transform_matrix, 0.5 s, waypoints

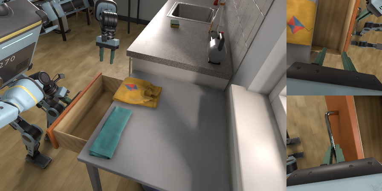R 394 -19 726, 36 33 -87, 92 0 38, 12. L 519 191 910, 0 -26 -97, -100 0 0, 49. Base. Camera 931 -570 1437, -17 72 -67, 95 30 8
right matrix: -0.128 0.925 0.359 0.394 0.945 0.004 0.328 -0.019 0.302 0.381 -0.874 0.726; gripper: 0.012
left matrix: -0.001 -1.000 -0.005 0.519 -0.966 0.002 -0.260 0.191 0.260 0.005 -0.965 0.910; gripper: 0.049
base: 0.000 0.000 0.000

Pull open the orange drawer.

right matrix: -0.112 0.934 0.338 0.385 0.943 -0.007 0.332 -0.017 0.313 0.356 -0.880 0.724; gripper: 0.000
left matrix: 0.000 -1.000 -0.006 0.519 -0.966 0.001 -0.260 0.191 0.260 0.006 -0.966 0.910
